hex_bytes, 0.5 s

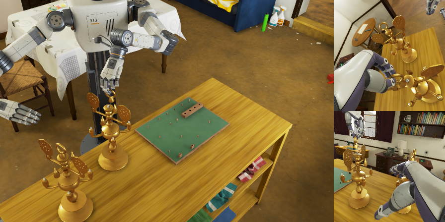R -533 978 1047, 65 72 24, 70 -44 -56, 96, tips 15 -12 123, 21 106 124, 4 106 125, -13 107 122, -28 104 102. L -206 877 1112, -1 100 -2, 35 2 94, 5, tips 15 -38 124, 24 -58 126, 7 -57 125, -10 -42 57, -22 -41 52. Base. Camera 2156, 3 66 75, 100 -4 0

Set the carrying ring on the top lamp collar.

8008008008008008000008008008008008008008008008008008008008008008008507CE8868117FE85DFFF7FD80C8047FB80D7FE800800800800800800800800800800800800
